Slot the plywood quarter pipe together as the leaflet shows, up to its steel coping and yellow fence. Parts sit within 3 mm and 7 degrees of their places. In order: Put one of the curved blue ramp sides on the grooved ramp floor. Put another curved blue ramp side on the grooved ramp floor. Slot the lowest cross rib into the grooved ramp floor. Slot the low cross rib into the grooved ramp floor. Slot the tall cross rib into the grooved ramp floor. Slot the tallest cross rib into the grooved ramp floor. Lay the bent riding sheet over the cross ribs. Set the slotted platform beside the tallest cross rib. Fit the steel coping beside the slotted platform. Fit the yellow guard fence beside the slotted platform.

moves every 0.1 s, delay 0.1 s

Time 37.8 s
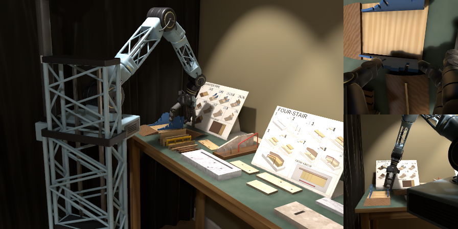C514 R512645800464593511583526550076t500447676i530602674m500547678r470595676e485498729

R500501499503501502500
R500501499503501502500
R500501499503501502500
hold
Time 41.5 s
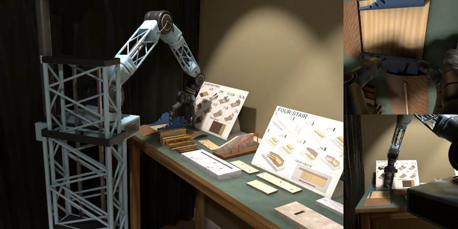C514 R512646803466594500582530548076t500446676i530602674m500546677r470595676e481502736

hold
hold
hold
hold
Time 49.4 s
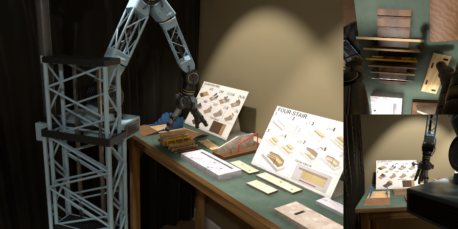C514 R517635726489599511587504549152t500407676i530622659m500590678r470625657e469468691

R503508460501500497500
R501516474501500497500
R501522485
R500525494500500498500
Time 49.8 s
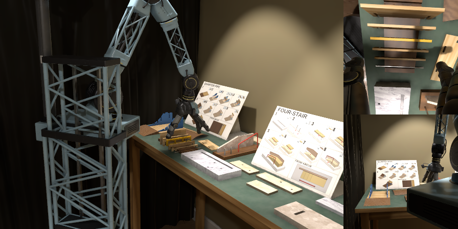C514 R518639712494599514587499549152t500407676i530622659m500590678r470625657e471467682

R500524498500500498500
R499518500500500498500
R500512500
hold
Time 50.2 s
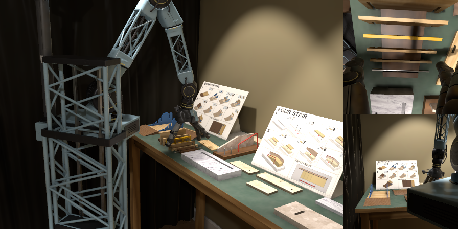C514 R518648711496599513587497549152t500407676i530622659m500590678r470625657e480472683

hold
hold
hold
hold
R501505500
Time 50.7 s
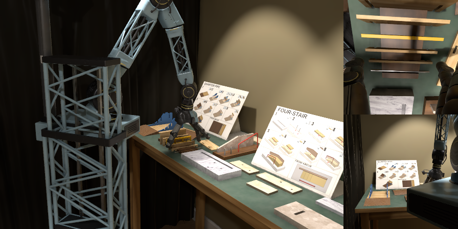C514 R518649711496599513587497549152t500407676i530622659m500590678r470625657e482472683

R501509500501500499500
R502513499
R501513499
R500510500
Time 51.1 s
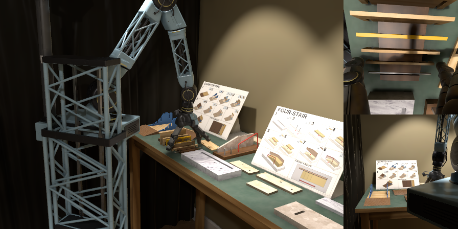C514 R518653710497599514587496549152t500407676i530622659m500590678r470625657e486474683

R500507500
hold
hold
Rt500501500
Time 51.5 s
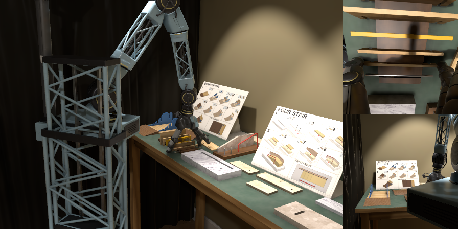C514 R519656710497599514587496549152t500407676i530622659m500591678r470625657e489477682

Rt500503501i500502498m500495502r500498501
Rt500505502i500498502m500492503r500494505
R500498500i500495504r500493506
R500494500i500495504r500492506
R500491500i500495504r500492506
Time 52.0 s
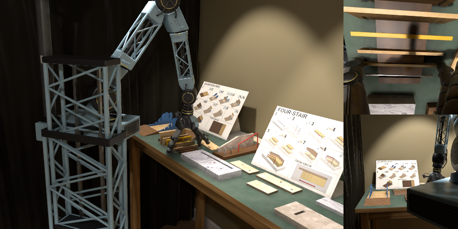C514 R519655710497599514587496549152t500408676i530619662m500590678r470620661e489476682

R500490500i500494504r500492506
R499493500r500492505
Rr500492505
R500499500i500495503r500494504
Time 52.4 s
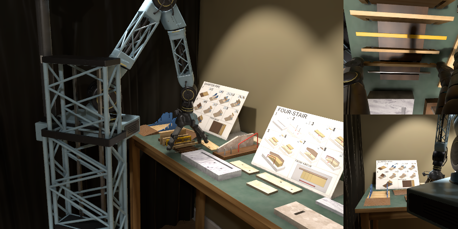C514 R518652710497599514587495549152t500408676i530612667m500590678r470611668e485474682

Ri500494503r500496503
hold
R500496500500501500500i500496503
R500490500500503500500
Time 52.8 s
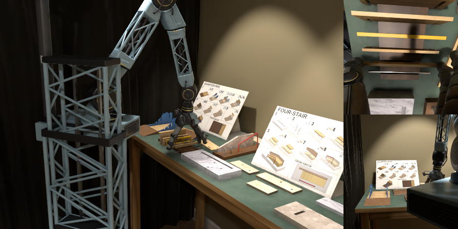C514 R518652710497599514587496549152t500408676i530606670m500590678r470605672e485474682

R499480502500507500500
R498470504499512500500
R496466511499516500500i500501499
R491471521499518501500e463485503
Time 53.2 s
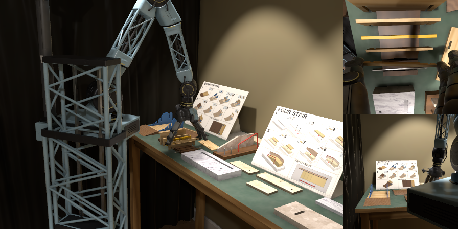C514 R518644711498599514591496540152t500408676i530604672m500590678r470604672e476469683

R487482532499518501500e475491505
R485492539499517500500t500504502i500499500e485497510
R482498543499516500500e491500514
R482500544499516500500e493502516
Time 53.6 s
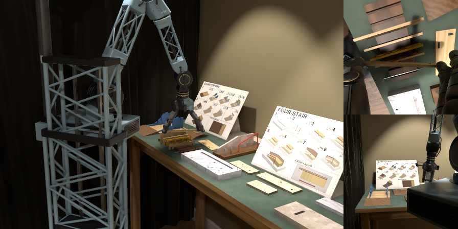C514 R514635723501599514599496516152t500408676i530605671m500590678r470604672e464465685

R482500544500516500500e493503518
R483500544500516500500e492504520
R482500544500517500500e492504521
R482500545500517500500e493505521
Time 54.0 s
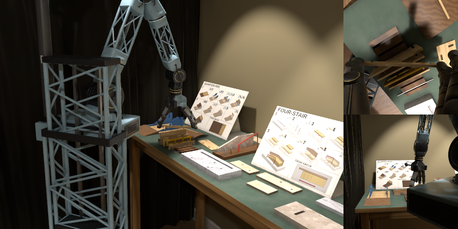C514 R506635742504599512600497492152t500408676i530604672m500590678r470604672e460466693

R482500546500517500500e493506522
R482500547500517500500e493507523
R481500548500517500500e493508524
R481500549501518499500e492509525
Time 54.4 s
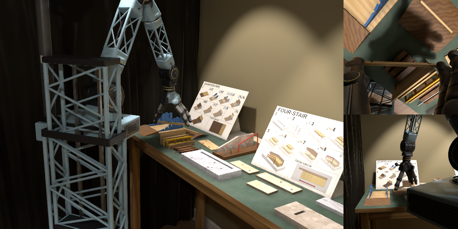C514 R498635761506599511595497468152t500408676i530604672m500590678r470604672e457469703

R481500548500518500500e487510528
R481500548500517500500e482511530
R481500549500518500500e479512532
R480500550501518500500e479514533
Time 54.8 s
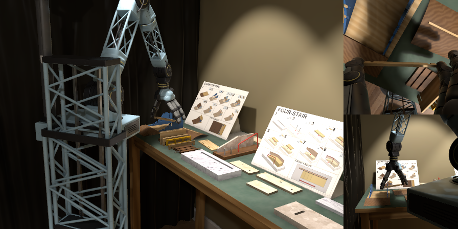C514 R490635781508599508584498445152t500408676i530604672m500590678r470604672e452473715

R482503547501518500500e480515532
R484507540501517499500e482517530
R489514527500515499500
R494520516500512500500
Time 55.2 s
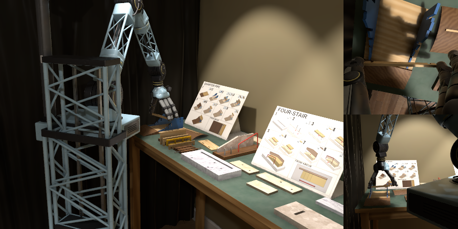C514 R483637800510599506566498425152t500408676i530604672m500590678r470604672e444479728

R498525506501510500500
R500524502501509500500
R500518499501506500500
R500511499500504500500
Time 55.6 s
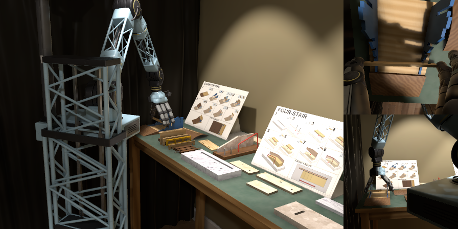C514 R481646805511599505553498415152t500408676i530604672m500590678r470604672e442486737

R501505499
hold
R500500500
hold
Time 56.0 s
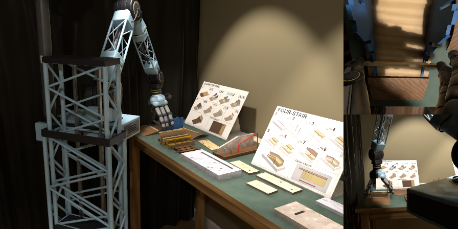C514 R481649805511599504550498413152t500408676i530604672m500590678r470604672e442487740

hold
hold
R499502500501500499500
R498503500502500498500
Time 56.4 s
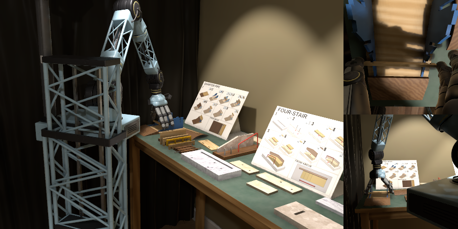C514 R481649805511599504550498414152t500408676i530604672m500590678r470604672e442487740

R497504500502500497500
R498503501
R500504501
R501504501500500499500
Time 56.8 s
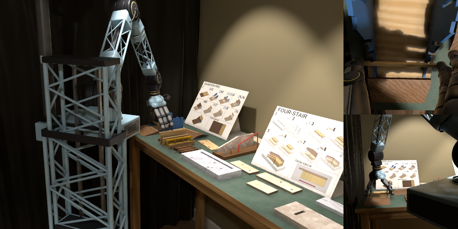C514 R480651805514599506550499413152t500408676i530604672m500590678r470604672e439488740

R501504500
R499504500
R500504500
R500504500
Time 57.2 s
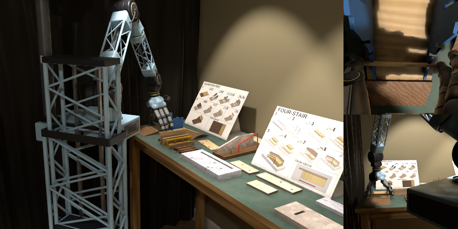C514 R480653805514599506550498414152t500408676i530604672m500590678r470604672e439489742

R500503500
R500503499
hold
hold
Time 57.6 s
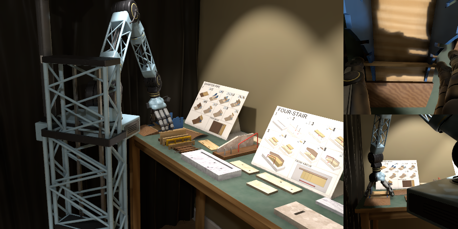C514 R481654805514599506550498413152t500408676i530604672m500590678r470604672e439490743

R500500500
hold
hold
R500502500
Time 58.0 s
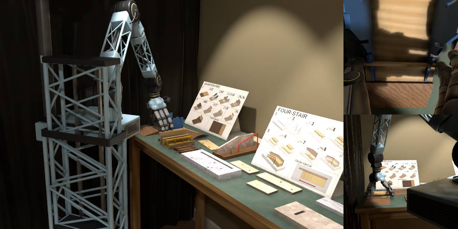C514 R481654805514599506550498414152t500408676i530604672m500590678r470604672e439490743

R500503500
R500503500
hold
hold
hold
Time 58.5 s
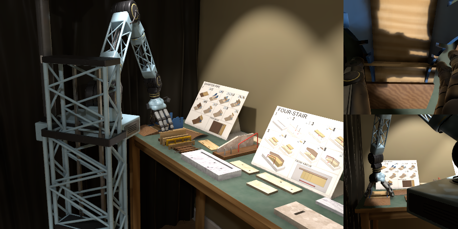C514 R480655805514599507550499413152t500408676i530604672m500590678r470604672e439490743

R500501500500500500500
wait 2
Rt500503501i500501500m500496502r500501499
Rt500496497i500505497m500505497r500505496
Rt500485490i500510493m500515492r500508494
Rt500480486i500508493m500522486r500508493
Rt500477483i500508493m500518489r500509492
Rt500483486i500507493m500514490r500508493
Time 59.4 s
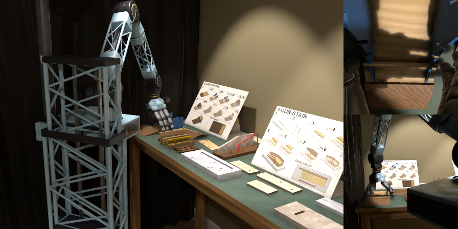C514 R480655805514599507550498413152t500398670i530611667m500602672r470610667e439491743

Ri500506495m500510493
hold
Rm500504497
R500496500500499500500t500503503i500495503m500497501r500496502
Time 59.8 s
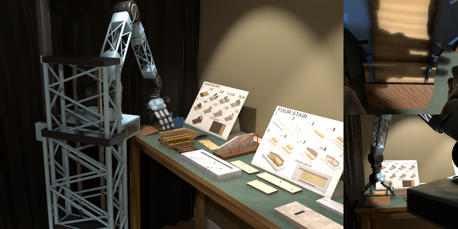C514 R480655805514599507550498413152t500382657i530618660m500617661r470618661e439491743

R500490499500497500500t500507506i500491505m500492503r500492504
R500480499501493499500t500510509i500488507m500489506r500489506
R500468499502488498500t500511509i500488508m500489508r500489508
R501461495502485498500t500510508i500489508m500489508r500489508
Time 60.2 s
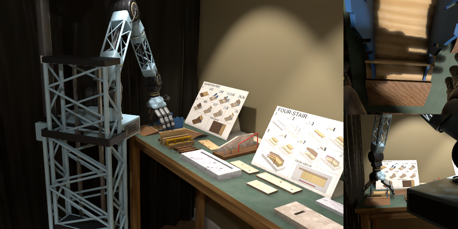C514 R480651805515599508554499416152t500386661i530610665m500611664r470611664e439488740

R504462488502483498500i500495504m500494505r500494505
R509471477502482497500t500502502i500499500m500499500r500500499
R514483466502481497500i500500501m500500501r500500501
R516493457502482498500t500502502i500497503m500497503r500497503
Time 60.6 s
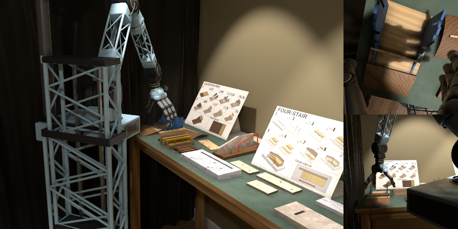C514 R482636800516598515573498431152t500395668i530602671m500602671r470602671e440477726

R518498454503482499500t500505504i500497503m500496503r500497503e524485465
R517500457503484499500t500504502i500498501m500497501r500498501e522487468
R513500464502487499500t500504502i500498501m500498501r500498501e519491474
R511500472501490500500e518494477
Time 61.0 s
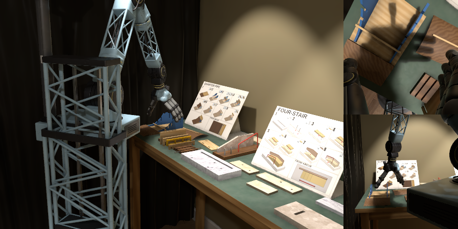C514 R489634783515596523588498453152t500397670i530600673m500599673r470600673e448470712

R510500475501491500500e518495478
R509500476502491500500e519496478
R508500478502492500500
R508501480501493500500
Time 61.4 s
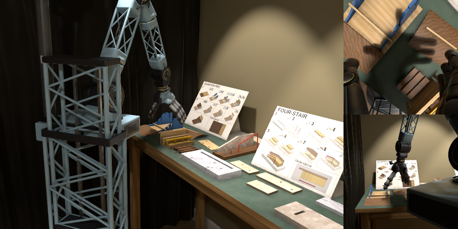C514 R493634771512596527594497466152t500399671i530599674m500599673r470599673e455468702

R507501481501493500500
R507500482501493500500
R507500481501493500500
R507501482502493500500e517500479
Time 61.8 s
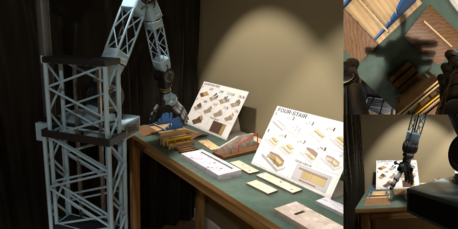C514 R496634763510595530597497475152t500399671i530598674m500599673r470599673e463467693

R507501482502494500500e517500478
R507500482501494500500e517501477
R507500482501493501500e517501476
R507500483502493501500
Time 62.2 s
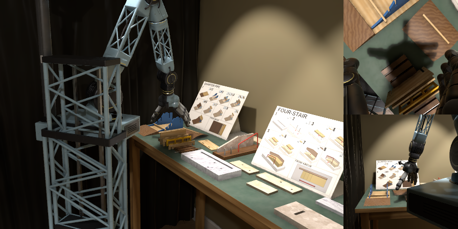C514 R499634756508594532599497485152t500399671i530598674m500599673r470599673e469467684

R507501482502493500500
R507500481502493500500
R507500481502493500500
R508500481502493501500e512503475
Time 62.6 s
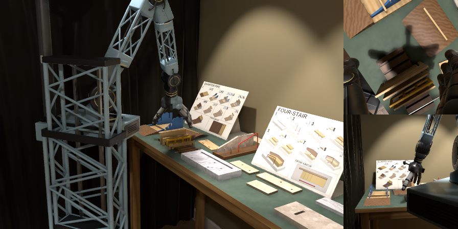C514 R502634748505594535600497495152t500399671i530598674m500599673r470599673e476468673

R508500480501493501500e510503477
R508500479502492500500e511504473
R509500475502490500500e512504470
R511500473502490501500e510505470
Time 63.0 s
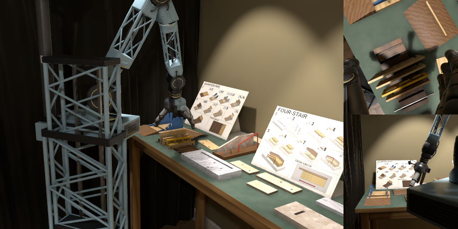C514 R506634740501593537600496506152t500399671i530598674m500599673r470599673e481469663

R512501472502489501500e508505471
R513502467503487501500e508506470
R515503463504485501500e511508467
R514509467504485501500e519514469
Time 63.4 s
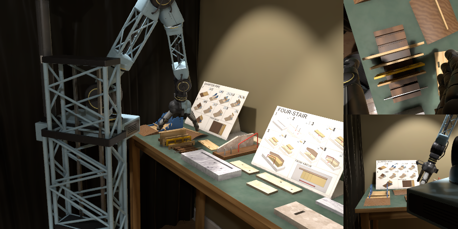C514 R510635727494592540597496522152t500399671i530598674m500599673r470599673e484471650

R510516476503486501500e526519475
R506522487502488501500e530522485
R503523495501490501500e530522493
R500519500501493501500e523518498
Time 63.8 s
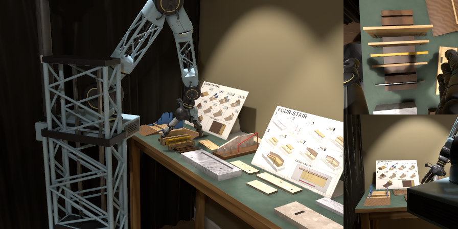C514 R515640716485589542591495541152t500399671i530598674m500599673r470599673e494478638

R500513501500495500500e514511500
Re506505501
hold
R500500500500500500500
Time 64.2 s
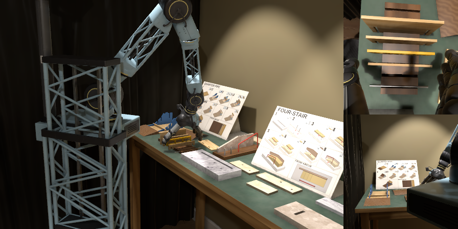C514 R515646716481589541587496549152t500399671i530598674m500599673r470599673e501484637

hold
hold
hold
R500504500
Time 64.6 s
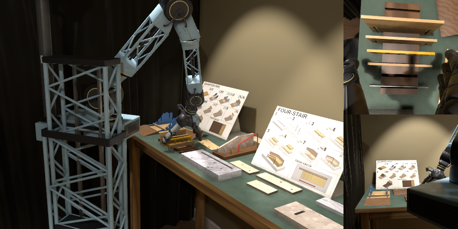C514 R515646716481589541587496549152t500399671i530598674m500599673r470599673e501484637

R500508500500501500500
R501512500
R501512500
R501510499
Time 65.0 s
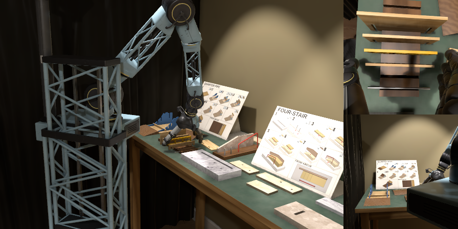C514 R515650717481589542588496548152t500399671i530598674m500599673r470599673e504486637

R500506499
R500503500
hold
hold
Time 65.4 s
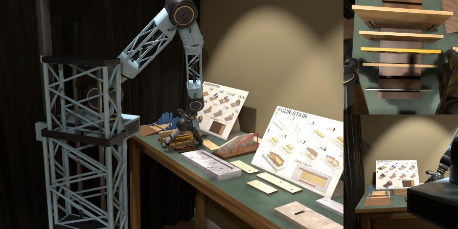C514 R515653716482589542588496548152t500399671i530598674m500599673r470599673e506489637

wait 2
Ri500502499m500499500r500501499
Rt500502502i500508496m500497502r500508496
Rt500505503i500514492m500495503r500513493
Rt500508505i500521487m500493504r500519489
Ri500516489r500515490
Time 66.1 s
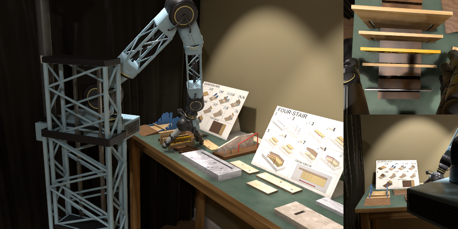C514 R515652716482589542588496548152t500400672i530605670m500597675r470606670e507489637

Ri500511492r500512491
Ri500506495r500508494
Rt500499499
hold
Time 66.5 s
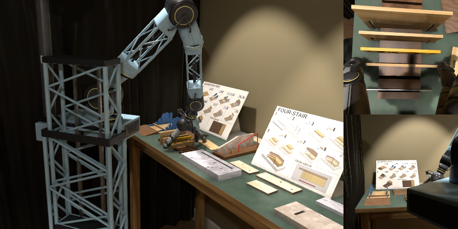C514 R515652716482589542588496548152t500406676i530622659m500592678r470623659e506489637

Rt500501500i500501499m500499501
Rt500504502i500499500m500494502
Rt500506503i500494505m500491503r500497502
R499498500i500493506r500494505
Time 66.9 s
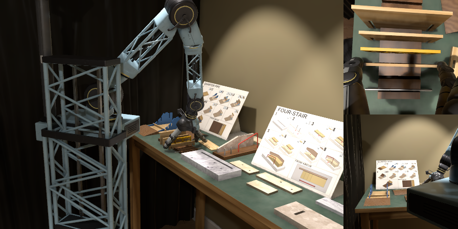C514 R516652716482589542588496548152t500407676i530623658m500590678r470623659e507489637

R499494500i500493506r500493505
R500491500t500505502i500492506r500497503
R500490500i500492506r500499501
R500493500i500492505
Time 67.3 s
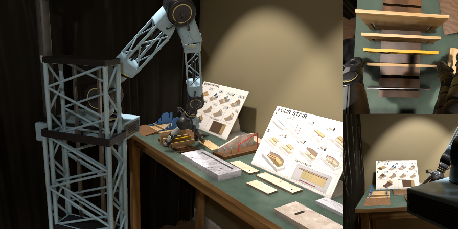C514 R515650716482589542588496548152t500407676i530614665m500589678r470613667e505487637

R500496500i500493505
R500499500
Ri500495503r500499501
Ri500498501
